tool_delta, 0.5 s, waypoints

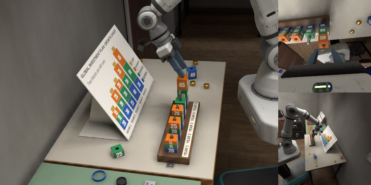R 98 670 1178, 48 87 -13, 25 0 97, 46. Base. Camera 861, -5 54 84, 100 8 0

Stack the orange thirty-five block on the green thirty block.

R502586447529500551500 B500500500
